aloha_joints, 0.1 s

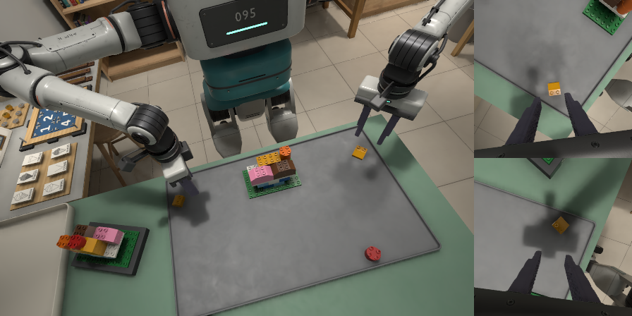R joints 116 57 -124 123 -84 73 140, 377 -247 873, 0 1 -100, -98 -19 0, 47. L joints 110 61 -114 122 94 -80 11, 379 263 882, 0 0 -100, -74 -67 0, 47. Torso joints 320. Base. Camera 718 -96 1470, -54 -1 -84, 21 97 -15
[1.918, 1.069, -1.991, 2.135, 1.648, -1.388, 0.195, 0.37, 2.030, 0.988, -2.160, 2.146, -1.464, 1.269, 2.445, 0.37, 0.320, 0.000, 0.000, 0.000]

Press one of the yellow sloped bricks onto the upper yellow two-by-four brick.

[1.917, 1.067, -1.993, 2.136, 1.645, -1.386, 0.197, 0.37, 1.982, 1.078, -2.155, 2.125, -1.517, 1.289, 2.665, 0.37, 0.321, 0.000, 0.000, 0.000]
